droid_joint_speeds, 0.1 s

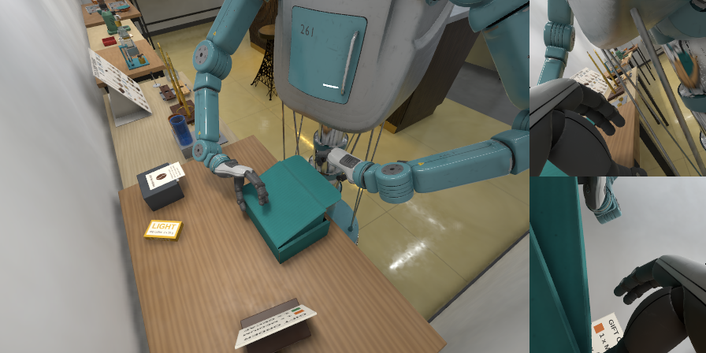R joints 45 19 -90 53 1 51 17, 420 32 104, 31 75 -59, -30 66 69, 80, tips 15 -1 124, 21 94 125, 4 94 126. L joints -3 50 -40 110 -77 53 99, 179 117 107, -21 -43 -88, -2 90 -43, 53, tips 16 -13 124, 22 -81 126, 4 -81 126. Torso joints 450. Base. Camera 635 351 631, -43 -51 -74, -71 70 -7

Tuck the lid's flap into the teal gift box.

[0.01, -0.03, -0.02, -0.02, -0.02, 0.02, 0.01, 0.17, 0.000, 0.000, 0.000, 0.000, 0.000, 0.000, 0.000, 0.000, 0.000, 0.15, -0.13, -0.01, -0.17, -0.02, 0.02, 0.01, 0.44, 0.000, 0.000, 0.000, 0.000, 0.000, 0.000, 0.000, 0.000, 0.000, 0.000, 0.000, 0.000, 0.00]
